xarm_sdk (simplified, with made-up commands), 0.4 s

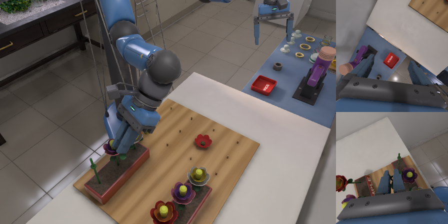R 488 -599 205, -17 -59 -79, -96 29 -1, 13. L 632 42 253, 29 -10 -95, -89 -40 -23, 94. Base. Camera 806 -846 711, -41 58 -71, 81 58 0
right.set_servo_cartesian([487.8, -598.9, 205.4, -179.5, -38.0, -107.3])
right.set_gripper_position(118)
left.set_servo_cartesian([631.7, 42.5, 253.3, -166.7, -11.7, -68.3])
left.set_gripper_position(850)
base.move(0.0, 0.0, 0.0)

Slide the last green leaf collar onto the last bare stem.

right.set_servo_cartesian([438.6, -654.8, 210.0, -179.8, -38.3, -119.3])
right.set_gripper_position(91)
left.set_servo_cartesian([631.6, 42.4, 253.4, -166.7, -11.6, -68.3])
base.move(-0.1, -0.2, 0.0)
